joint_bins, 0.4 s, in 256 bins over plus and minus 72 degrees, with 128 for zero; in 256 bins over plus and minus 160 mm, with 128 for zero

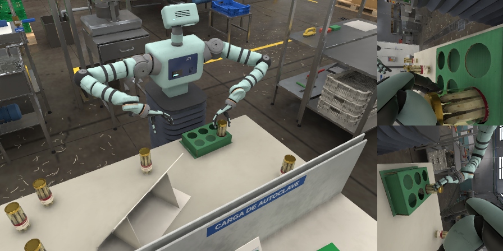R joints 1 95 -6 126 139 -42 -85, 379 -272 233, 54 17 -82, -16 98 10, 81, tips 13 -8 104, 16 88 105, 4 86 106. L joints 60 64 -78 124 73 -30 -38, 392 80 121, 53 -20 -82, 36 93 0, 65, tips 12 -1 104, 18 -78 106, 3 -78 105. Torso joints 291. Base. Camera 1389 -705 1088, -69 39 -61, 50 87 0

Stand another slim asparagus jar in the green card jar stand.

126 128 130 127 129 127 126 255 128 129 129 128 124 129 128 127 128 128 128 128 129 128 127 129 205 128 128 128 128 128 128 128 128 128 128 128 128 128
